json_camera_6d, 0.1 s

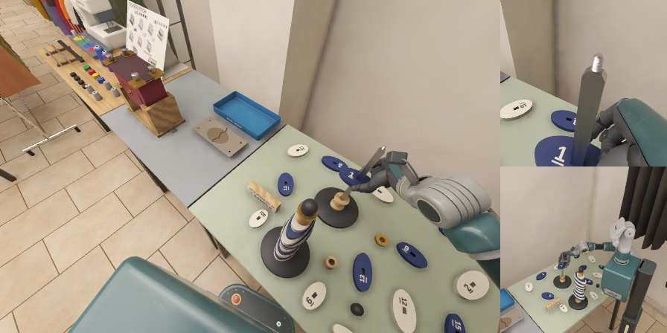R 302 32 558, -40 29 87, 56 -68 48, 34, tips 16 11 124, 15 75 125, 7 45 63, -10 43 56, -22 41 51. Base. Head 25 55. Camera 665, 0 -58 -82
{"arm": {"position": [0.302, 0.032, 0.558], "rotation": [-0.730, -0.675, -0.111, 0.557, -0.681, 0.476], "gripper": 0.034, "thumb": [0.016, 0.011, 0.124], "index": [0.015, 0.075, 0.125], "middle": [0.007, 0.045, 0.063], "ring": [-0.010, 0.043, 0.056], "little": [-0.022, 0.041, 0.051]}, "base": [0.000, 0.000, 0.000], "head": [0.445, 0.955]}

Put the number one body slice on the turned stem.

{"arm": {"position": [0.302, 0.064, 0.601], "rotation": [-0.729, -0.675, -0.111, 0.558, -0.681, 0.475], "gripper": 0.019, "thumb": [0.016, 0.034, 0.121], "index": [0.017, 0.055, 0.121], "middle": [0.007, 0.045, 0.062], "ring": [-0.010, 0.044, 0.055], "little": [-0.021, 0.041, 0.051]}, "base": [0.000, 0.000, 0.000], "head": [0.445, 0.955]}
